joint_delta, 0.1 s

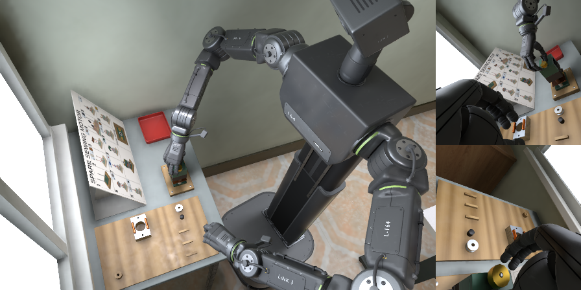R joints 6 62 -42 110 49 -34 0, 402 -247 153, 0 0 -100, 78 63 0, 33, tips 13 17 104, 20 62 105, 5 62 105, -8 33 54, -18 33 48. L joints 92 43 -133 107 25 6 48, 441 65 256, 7 -29 -96, -24 92 -29, 19, tips 12 -24 104, 20 -55 105, 5 -55 105, -8 -34 56, -18 -33 50. Torso joints 941. Base. Camera 661 303 1220, -34 -44 -83, -85 52 8

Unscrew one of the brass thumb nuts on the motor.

R535458503470489464513501t500500500i500500500m500500500r500500501l501499502 L500500500499500501500501t500500500i500500500m500500500l500500500
